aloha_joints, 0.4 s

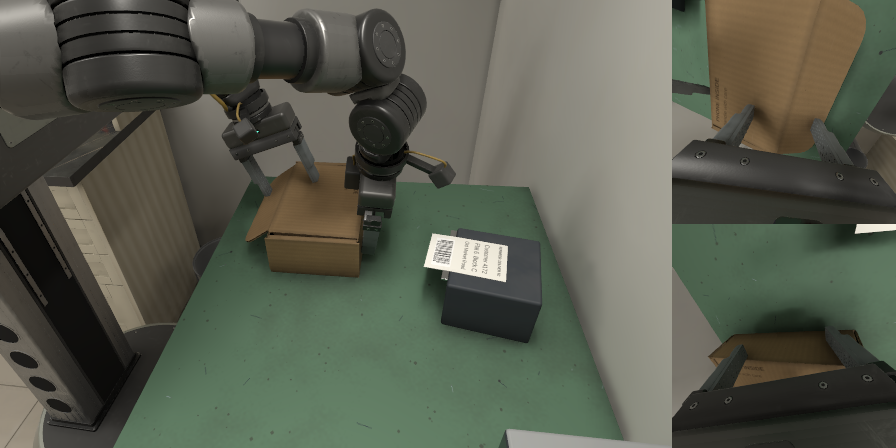R joints 101 0 -118 60 -55 37 -24, 614 -6 53, -11 30 -95, 3 -95 -31, 110. L joints 115 0 -116 120 -66 -9 118, 471 47 73, 36 1 -93, -93 -3 -36, 80. Torso joints 682. Base. Camera 663 -566 474, -15 78 -61, 99 16 -3
[2.010, 0.001, -2.028, 2.092, -1.146, -0.152, 2.067, 0.73, 1.767, 0.008, -2.062, 1.051, -0.964, 0.646, -0.416, 1.00, 0.682, 0.000, 0.000, 0.000]

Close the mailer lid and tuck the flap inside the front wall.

[2.045, 0.011, -1.994, 2.150, -1.130, -0.080, 2.113, 0.73, 1.767, 0.004, -2.064, 1.047, -0.966, 0.650, -0.417, 1.00, 0.682, 0.000, 0.000, 0.000]
